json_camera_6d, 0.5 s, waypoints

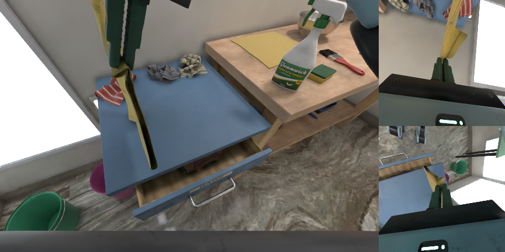R -84 -86 181, -37 70 61, -83 4 -56, 5. L -197 -318 267, -30 -14 94, -91 33 -25, 3. Base. Head 0 52. Camera 569, 0 -62 -79
{"right": {"position": [-0.084, -0.086, 0.181], "rotation": [0.414, 0.715, -0.563, -0.830, 0.043, -0.556], "gripper": 0.005}, "left": {"position": [-0.197, -0.318, 0.267], "rotation": [0.276, 0.935, 0.224, -0.912, 0.329, -0.246], "gripper": 0.003}, "base": [0.000, 0.000, 0.000], "head": [0.000, 0.906]}

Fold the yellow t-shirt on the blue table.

{"right": {"position": [-0.039, -0.072, 0.231], "rotation": [0.416, 0.713, -0.564, -0.859, 0.103, -0.502], "gripper": 0.007}, "left": {"position": [-0.152, -0.304, 0.319], "rotation": [0.312, 0.935, 0.170, -0.917, 0.344, -0.204], "gripper": 0.000}, "base": [0.000, 0.000, 0.000], "head": [0.000, 0.906]}
